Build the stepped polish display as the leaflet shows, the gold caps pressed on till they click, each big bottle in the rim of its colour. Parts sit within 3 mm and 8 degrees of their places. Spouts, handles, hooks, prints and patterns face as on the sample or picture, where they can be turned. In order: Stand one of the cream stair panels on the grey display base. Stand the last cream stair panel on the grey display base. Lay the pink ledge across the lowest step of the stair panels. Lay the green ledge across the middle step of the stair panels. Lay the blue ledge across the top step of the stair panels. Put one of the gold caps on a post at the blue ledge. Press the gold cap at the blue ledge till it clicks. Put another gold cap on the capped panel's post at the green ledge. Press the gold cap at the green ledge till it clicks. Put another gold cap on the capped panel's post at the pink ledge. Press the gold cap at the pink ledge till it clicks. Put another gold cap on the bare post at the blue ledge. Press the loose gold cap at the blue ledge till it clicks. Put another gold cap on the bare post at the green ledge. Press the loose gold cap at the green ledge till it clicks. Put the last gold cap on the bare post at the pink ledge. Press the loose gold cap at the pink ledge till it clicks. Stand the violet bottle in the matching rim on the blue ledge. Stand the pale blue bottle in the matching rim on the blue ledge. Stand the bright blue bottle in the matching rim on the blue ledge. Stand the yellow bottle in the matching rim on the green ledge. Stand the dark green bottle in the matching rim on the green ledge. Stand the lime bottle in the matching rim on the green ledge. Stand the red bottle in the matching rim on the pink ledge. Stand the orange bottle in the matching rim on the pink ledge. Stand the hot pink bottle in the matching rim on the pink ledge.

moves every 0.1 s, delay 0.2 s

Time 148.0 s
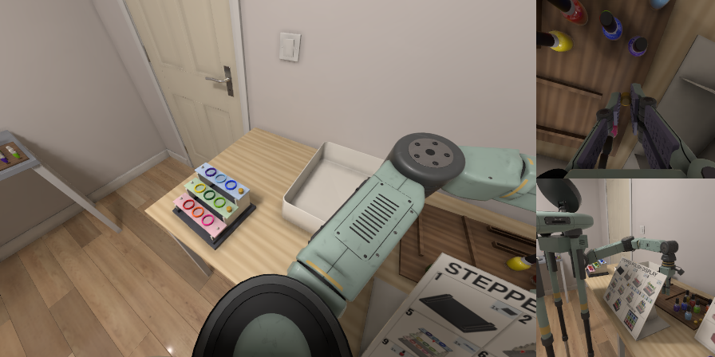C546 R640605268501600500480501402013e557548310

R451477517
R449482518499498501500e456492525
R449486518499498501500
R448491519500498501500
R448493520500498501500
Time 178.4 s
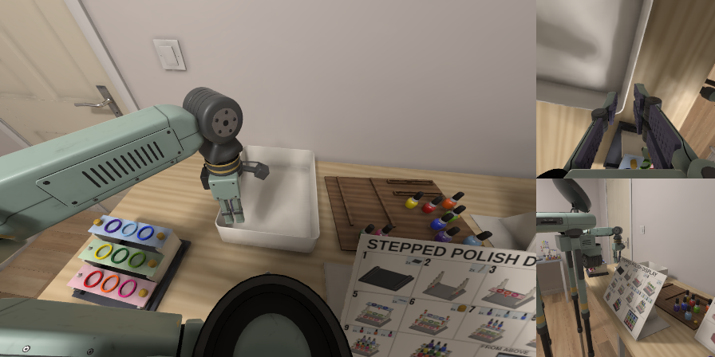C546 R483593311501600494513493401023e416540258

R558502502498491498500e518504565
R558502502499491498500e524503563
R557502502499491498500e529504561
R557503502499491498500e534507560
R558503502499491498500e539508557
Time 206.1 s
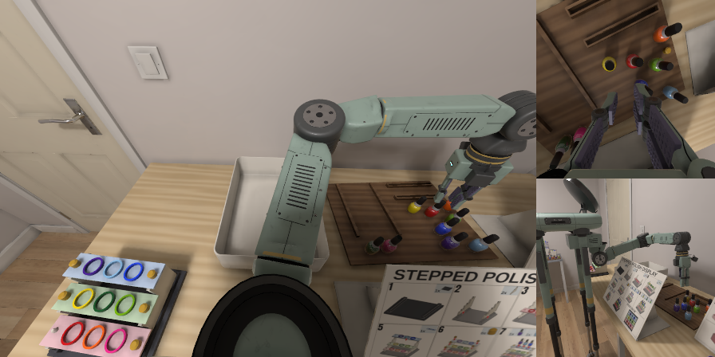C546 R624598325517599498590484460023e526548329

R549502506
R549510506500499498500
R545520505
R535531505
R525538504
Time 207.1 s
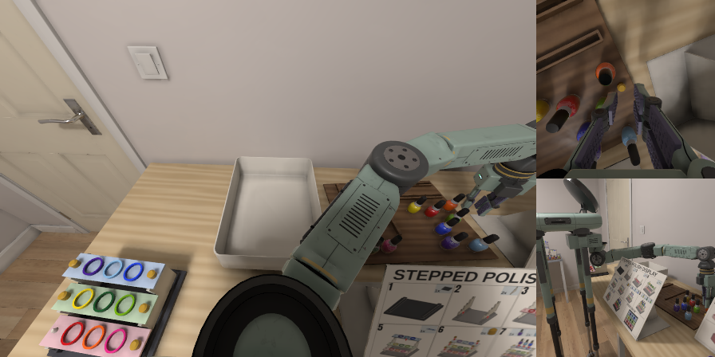C547 R658616329518598497590482461023e558563314

hold
hold
R500500500
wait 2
R500501499
hold
R500500500
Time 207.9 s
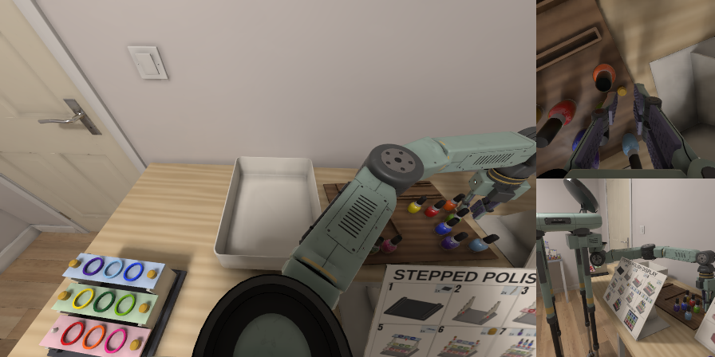C546 R658619329518598497590482461023e557563315

hold
hold
R500506500
R500512501
R500517501
R500518501
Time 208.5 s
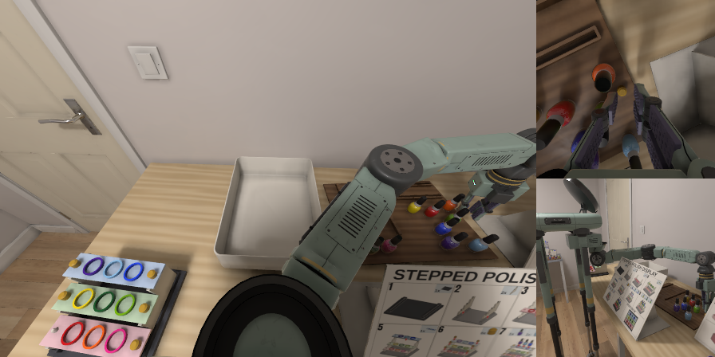C546 R658621329518598497590482461023e557564315

R500515500
R500509500
R500504500
hold
hold
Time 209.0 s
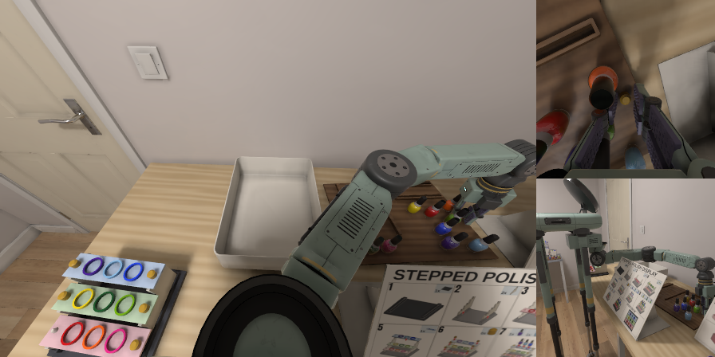C546 R658628329518598497590482461023e557567315

R500500500500500499477
hold
hold
hold
hold
hold
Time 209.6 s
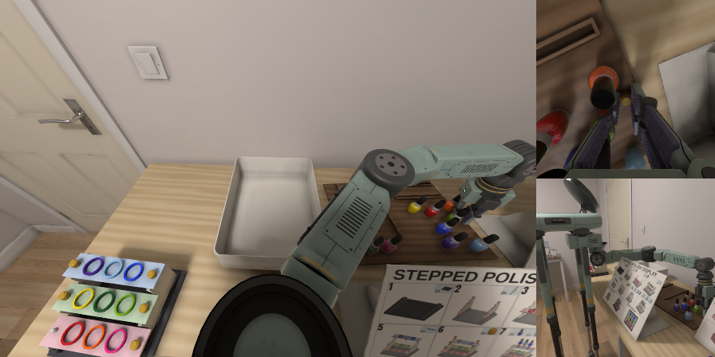C546 R658628329519598497590481461014e557567316

hold
hold
hold
hold
R500493500
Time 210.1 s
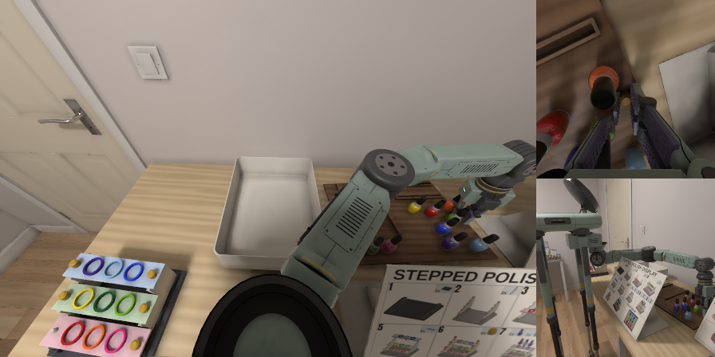C546 R658628329519598497590481461013e557567316

R499483500
R498467500
R495455500
R491448500
R485448500
R475451501500503500500
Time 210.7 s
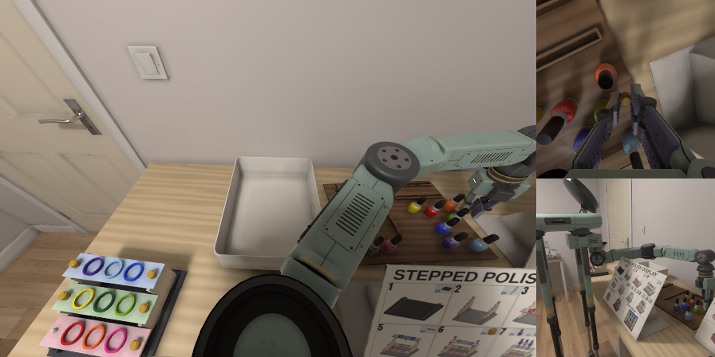C546 R656613329520598497590481461013e555559316

R465460501500506501500
R454474501500510501500
R448487501499513502500
R443497502499516502500
R442501501499518503500
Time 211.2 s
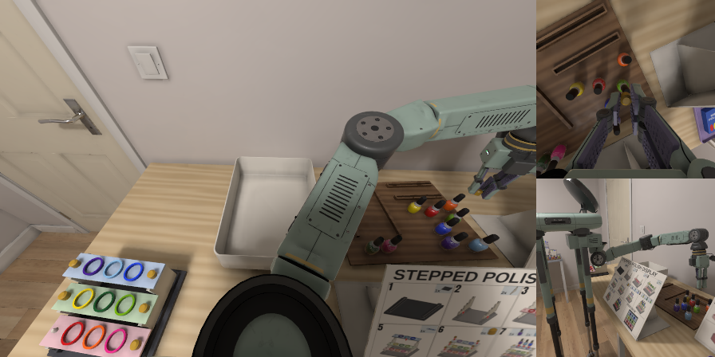C546 R636592330519598496584482450013e536548325

R444504500500519502500
R446504500500519502500
R447504501500520502500
R450503501500520503500
R451503501500520502500e461510506
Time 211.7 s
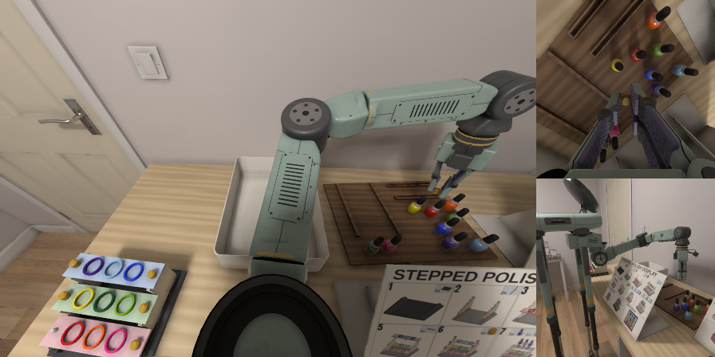C547 R610592330515599492566484427013e510549333

R451503501500520502500
R451503502501520502500
R452503502501519502500
R451504501501519502500
R450503501501520501500
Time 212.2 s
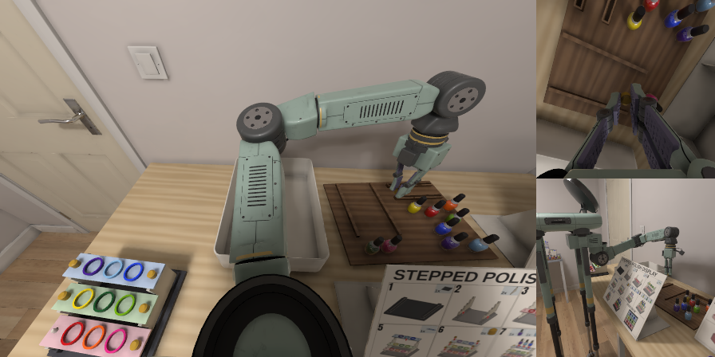C546 R582593331508599490534488407013e488553334

R450503501501520501500e458503491
R450503501500520501500e457498487
R448503501500519502500e456498484
R445503501501519501500e452494478
R445503501501519501500e452493474
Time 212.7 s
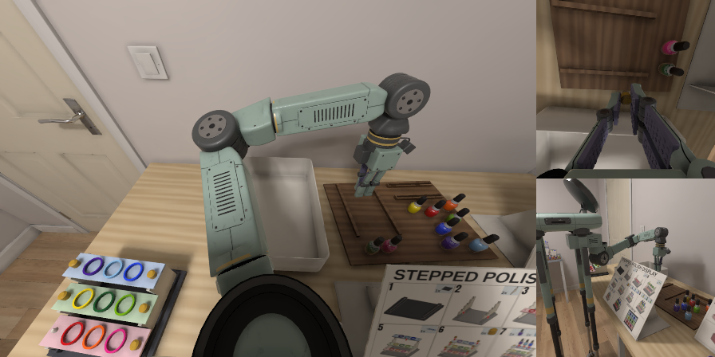C546 R558594331504599490503490401013e465554329

R444502502501518501500e453491469
R444503502501516501500e456499469
R446503501501514501500e458498466
R454502501500510500500e465496467
R463501501500506500500e473498472
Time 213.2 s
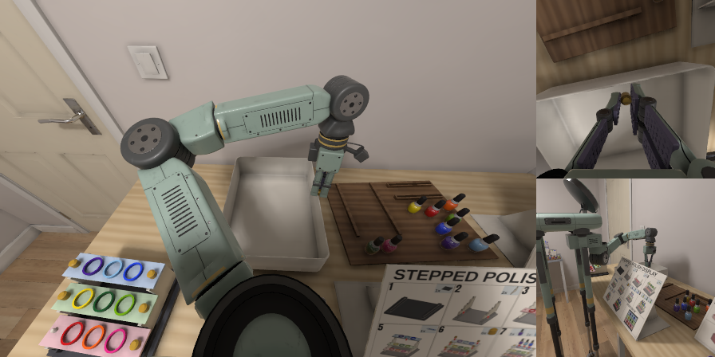C546 R528596332500600492471492404013e440552313

R475501501
R484501501
R493501501500500501500
R498500500
hold
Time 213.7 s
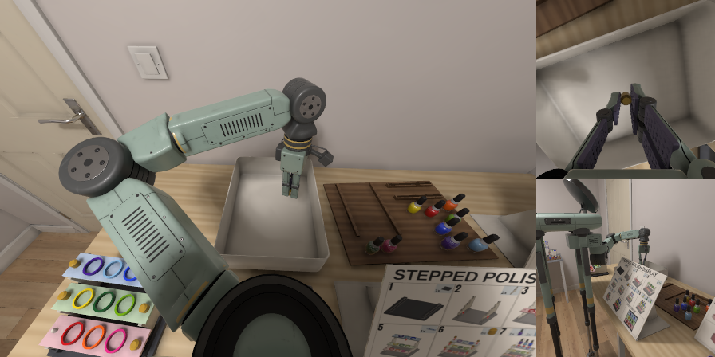C547 R513596332500600492464493407013e431552303

hold
B499500501
B498498507
B494494520
B490489535
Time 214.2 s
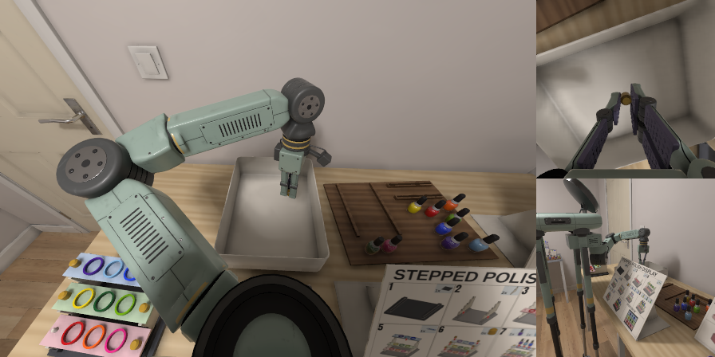C547 R513596332499600492464492407013e431552303

B487484548
B484481559
B482478567
B481477571
B481477572
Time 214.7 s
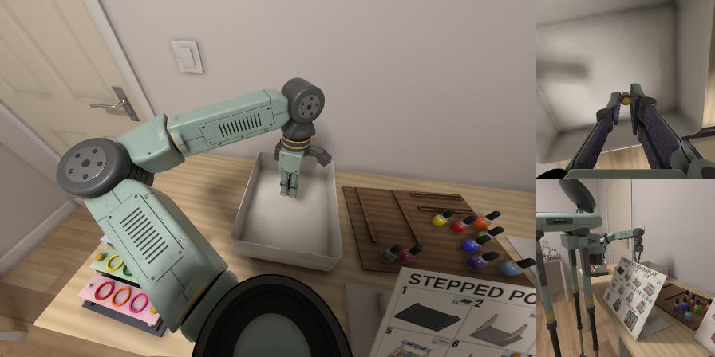C547 R513596332499600492464492407013e431552303

B481478570
B483479565
B485481558
B487485548
B490489537
